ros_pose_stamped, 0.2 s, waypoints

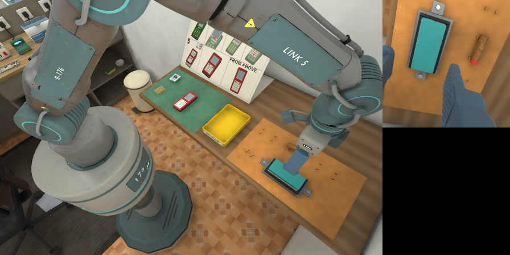R 661 97 137, 5 8 -100, 49 86 10, 58. Base. Camera 485 -205 627, -24 53 -81, 96 25 -11
pose: {position: {x: 0.6614, y: 0.0970, z: 0.1374}, orientation: {x: 0.256, y: 0.966, z: 0.046, w: 0.011}}
gripper: {position: 0.0581}
base: {forward: 0.0000, left: 0.0000, turn_left: 0.000}

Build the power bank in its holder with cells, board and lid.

pose: {position: {x: 0.6625, y: 0.0970, z: 0.1415}, orientation: {x: 0.256, y: 0.966, z: 0.046, w: 0.010}}
